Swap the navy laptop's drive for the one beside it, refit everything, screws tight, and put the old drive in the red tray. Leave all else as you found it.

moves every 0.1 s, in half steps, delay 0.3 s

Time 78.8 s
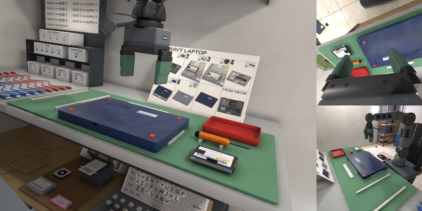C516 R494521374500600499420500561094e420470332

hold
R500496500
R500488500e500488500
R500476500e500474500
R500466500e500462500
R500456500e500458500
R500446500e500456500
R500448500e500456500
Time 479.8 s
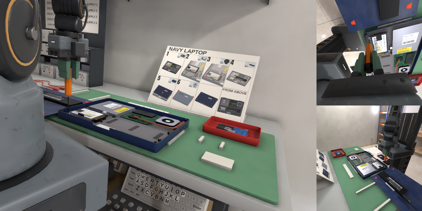C516 R439531405500600500569500572018e446428340

R500506500
hold
R500504500500500500500
R500498500
R500494500500492500500
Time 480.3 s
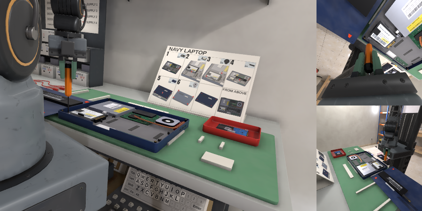C516 R438531405500600500594500535018e446428339

R503492501500450500500
R503496501500404500500
R504500503500382500500
R502500503500378500500
R502500503500378500500
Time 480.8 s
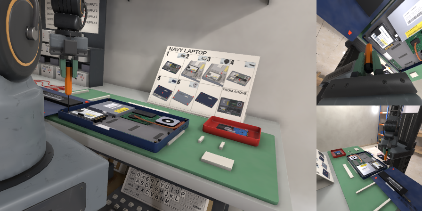C516 R439530405500600500576500565018e446427339

R499500503500378500500
R499500503500376500500
R500500504502376499500
R500500504502378499500
R497498504500378500500
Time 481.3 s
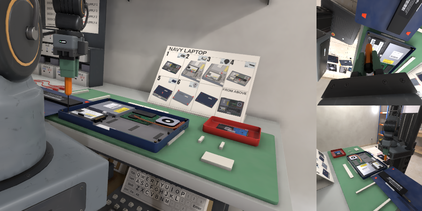C516 R439530406500600500475500597018e446428339

R497498502499376498500
R497500502499376498500
R497500499500376500500
R497500499500378500500
R497500499500378500500
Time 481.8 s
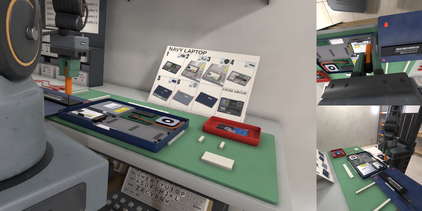C516 R438530407500600500402500520018e446428340

R496500497500376500500
R496500497500376500500
R498500497502378499500
R499500498502378499500
R501498497500376500500
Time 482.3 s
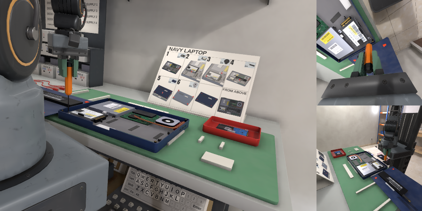C516 R438530406500600500440500420018e445428340

R500498496499376498500
R500500496500378500500
R503500496500378500500
R503500498500376500500
R503500498502376499500
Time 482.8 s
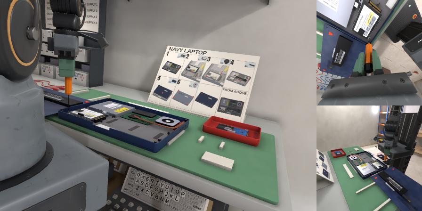C516 R437530405500600500545500411018e445428339

R503502498502386499500
R502504499500428500500
R502508499500480500500
R498506501500544500500
R497504499500594500500
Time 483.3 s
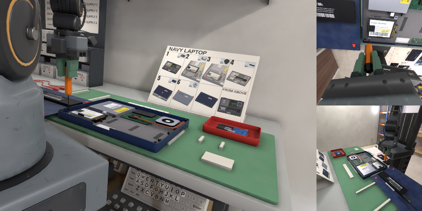C516 R438530405500600500599500488018e446428339

R497506502498618501500
R497506502499624503500
R499506503499626503500
R499506503501626502500
R499506503500626500500
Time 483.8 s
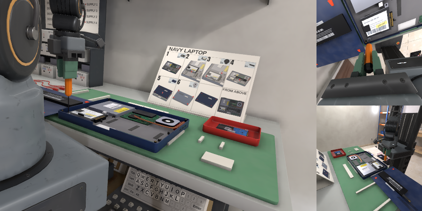C516 R438531405500600500564500423018e445428340

R500506504500624500500
R500506504500624500500
R502504503501624502500
R502506503501626502500
R504506503501626502500
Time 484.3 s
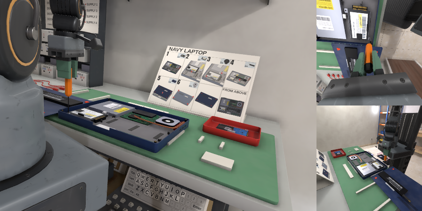C516 R437531406500600500458500409018e445428340

R504506503500624500500
R504506503500624500500
R504506500500624500500
R504506500501626502500
R503504498500626500500
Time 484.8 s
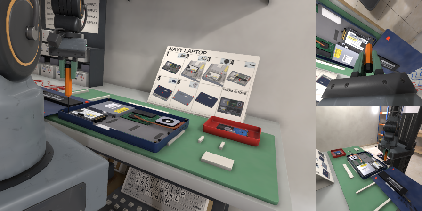C516 R438531407500600500400500498018e445428341

R503504498500624500500
R503506496500624500500
R503506496500624500500
R501506497500626500500
R499504498500626500500
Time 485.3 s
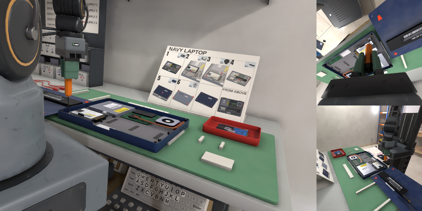C516 R439531406500600500445500584018e446428340

R498504497500624500500
R498504497500624500500
R498504497500624500500
R497506499500616500500
R497506499500576500500
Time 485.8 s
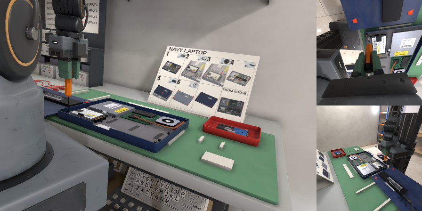C516 R439531405500600500561500579018e446428340

hold
hold
hold
R500498500
R500494500500492500500
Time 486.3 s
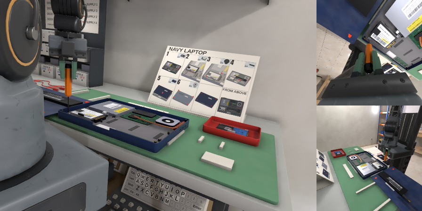C516 R438531405500600500594500535018e446428339

R502492499500452500500
R503496501500406500500
R502500503500382500500
R502500503500378500500
R502500503502378499500
R502500503502378499500
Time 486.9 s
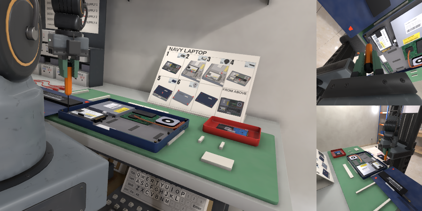C516 R439530405500600500560500580018e446428339

R500500504499378498500
R499498503499378498500
R499500503500378500500
R497500504500378500500
R497500504500378500500
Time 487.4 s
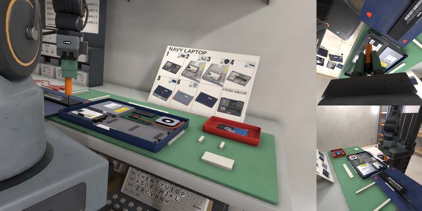C516 R439530406500600500455500589018e446428340

R497498502500376500500
R497498499500376500500
R497500499500378500500
R497500499500378500500
R496500497502378499500
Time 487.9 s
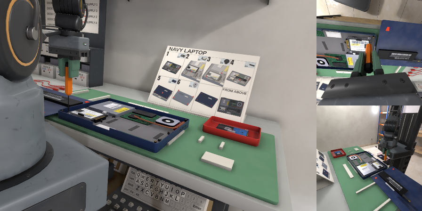C516 R438530407500600500400500498018e446428340

R496500497502378499500
R498500497499378498500
R499500498499378498500
R499500498500378500500
R500500496500378500500
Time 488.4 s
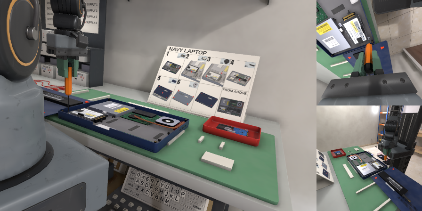C516 R437530406500600500457500410018e445428340

R502500495500376500500
R503498496500376500500
R503500498500386500500
R502504499500428500500
R500508500500472500500
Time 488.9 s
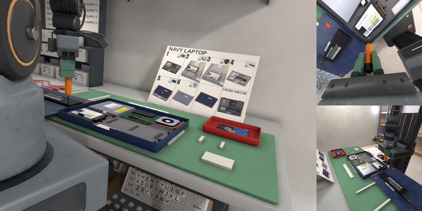C516 R438530405500600500563500422018e445428339

R500506500
hold
hold
R500504500500550500500
R498504501500600500500
R499506503500622500500
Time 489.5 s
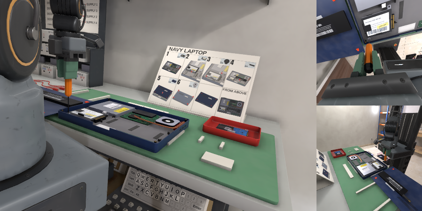C516 R438531405500600500584500446018e445428340

R499508503500624500500
R500508504500624500500
R500508504500624500500
R502508503501624502500
R502508503501624502500
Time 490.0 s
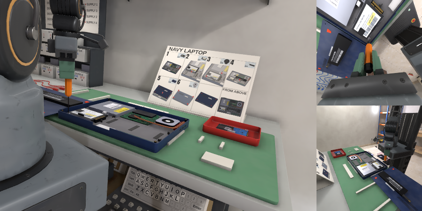C516 R437531406500600500510500400018e445428340

R502508503500624500500
R502508503500626500500
R504508503500626500500
R505508502501620502500
R504508500501600502500
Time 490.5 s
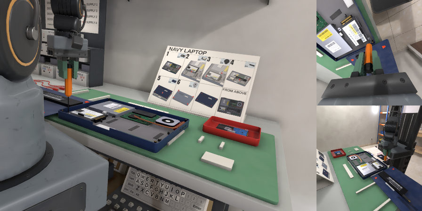C516 R438531406500600500415500447018e445428341

R502508499502576499500
R502508499502550499500
R501508502500532500500
R501508502500524500500
R500508500500522500500
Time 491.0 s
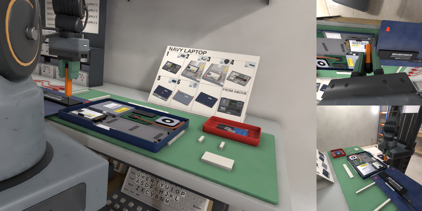C516 R438531406500600500405500532018e446428341

R500508500502520499500
R502508499500520500500
R501508502500522500500
R500508500500522500500
R500508500500522500500
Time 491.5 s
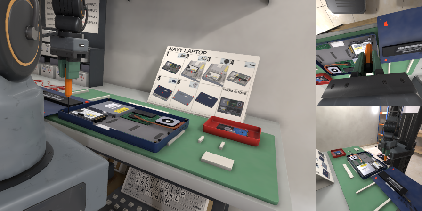C516 R439531406500600500414500550018e446428341

R500508500500520500500
R500508500500520500500
R502508499500524500500
R502508499500538500500
R502508499500554500500
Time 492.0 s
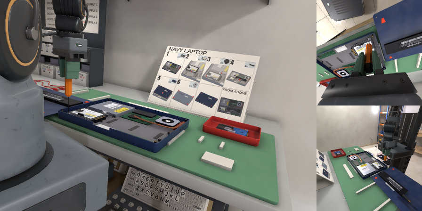C516 R439531406500600500424500565018e446428341

R502508499500562500500
R501508497500562500500
R501508497500562500500
R501500502500488500500
hold
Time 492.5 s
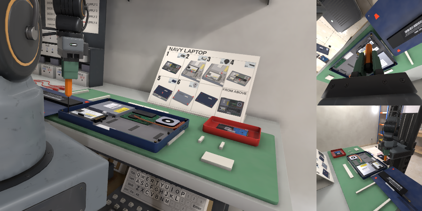C516 R439531406500600500457500590018e446428340

hold
R500500500
hold
R500498500
R500494500
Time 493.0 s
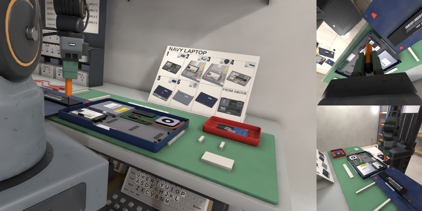C516 R439531406499600500457500590018e446428340

R502484499500496500500
R511464499499486498500
R529452495497472495500
R565464489495458491500
R594482484493450492500
R608496481492448493500
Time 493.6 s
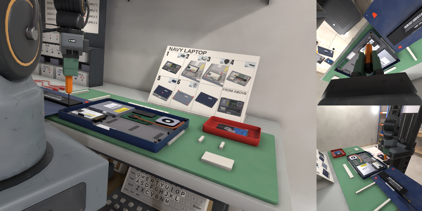C516 R441526406500600500451501587018e447427336

R612500479491448491500
R612502479491448491500
R612502479491448491500
R612502479491446491500
R612502479488446491500
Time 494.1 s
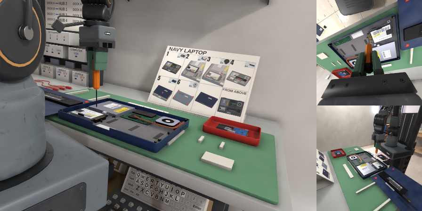C516 R466522401508600495418509557018e452426333

R612502479486448492500
R612502479485448494500
R612502479485448494500
R612504479485448494500
R612504479484448495500
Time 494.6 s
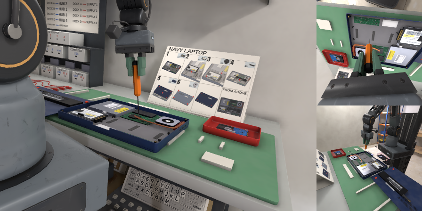C516 R495523395517598491402518511018e459427335

R611502477484450495500
R611504477481450495500
R612504479481450495500
R614504478480448497500
R614506478480448497500
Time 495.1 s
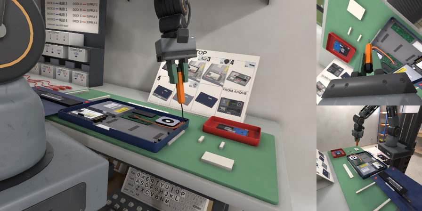C516 R524523389525596487409518463018e470430339

R610514475478450498500
R597526478478452498500
R572546481480456497500
R543560487483464498500
R521556493490478499500
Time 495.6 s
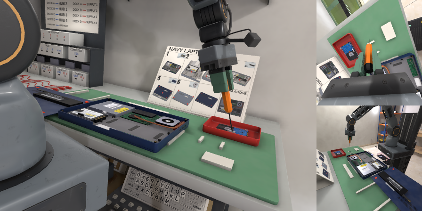C516 R552525383533593482435508424018e483437343

R508540498
R501520497499498498500
hold
hold
hold
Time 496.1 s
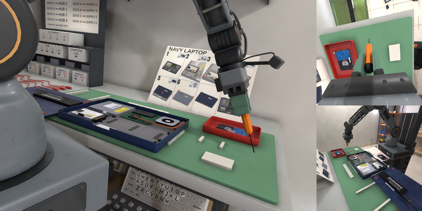C516 R561537380537591481453500412018e489443346

R500502500
hold
R501504502
R500504500
R500506500
R500504500
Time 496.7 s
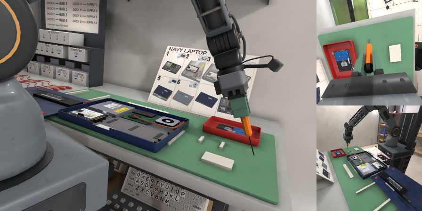C516 R561538380538590480454500411018e489443346

R500500500
hold
hold
hold
hold
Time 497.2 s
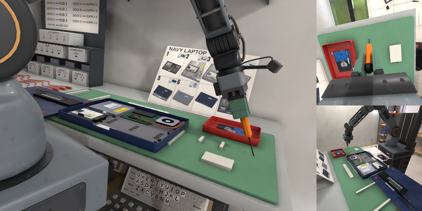C516 R561539380538590480454500411018e489443346

hold
R500500500500500500509
R500500500499500503500
R497502502
R491504505502500503500
R484508509504500507500
R481510511505500509509
R478514510506500510500
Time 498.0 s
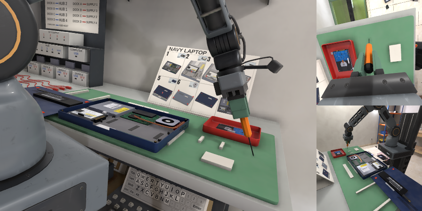C516 R560539380537591481454500411019e489443346

R476516511507500512500
R476520514507500512500
R476522514504500511500
R477522513506500510500
R478522510507500512500
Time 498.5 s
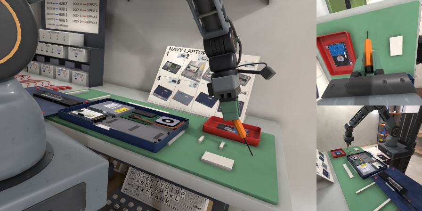C516 R554543383528595485453500412019e489444347

R478522510508500514500
R478524510505500513500
R481524511507500512500
R483526510507500512500
R484526509507500512500
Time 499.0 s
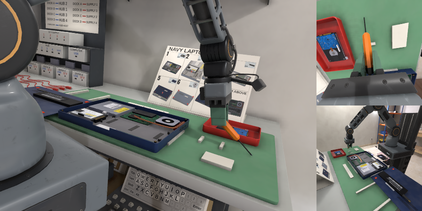C516 R548549387518598490453500412019e490445349

R484528509507500512500
R486528508507500512500
R487528505506500510500
R490524506506500510500
R491520505505500509500
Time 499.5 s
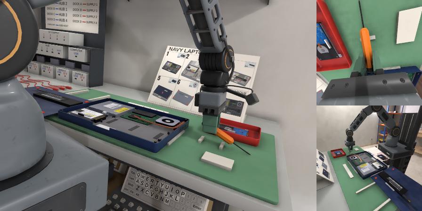C516 R544556389507600496453500412019e493449350

R495514503504500507500
R497510502503500505500
R498506501
hold
hold
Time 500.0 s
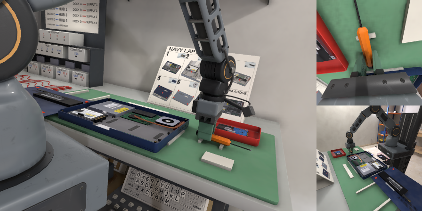C516 R542560390501600500453500412019e495451351

R500502500500500500516
hold
hold
hold
hold
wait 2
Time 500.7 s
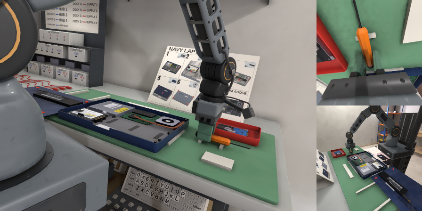C516 R542561390500600500453500411030e495452351

hold
R500470500
R494442501500500500538
R462436514
R424454528
R399474540
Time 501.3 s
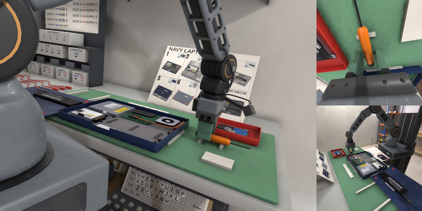C516 R542557390500600500453500412035e495450351

R387490544
R384498546
R384500546
R383498545
R383498545
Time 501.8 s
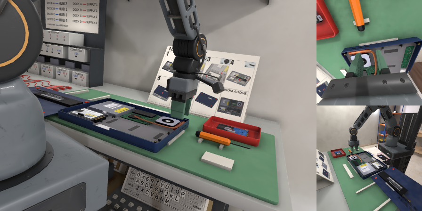C516 R517549400501600500453500411041e479440351

R384498546
R382500547
R382500547
R383500545
R383500545
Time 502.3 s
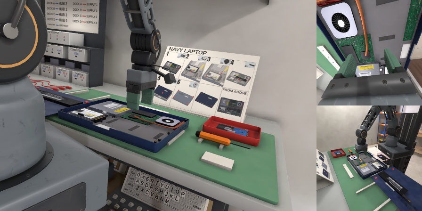C516 R486548412501600500453500412073e465438356

R382498547499500503500
R382498547
R384500546
R382500547
R382498547
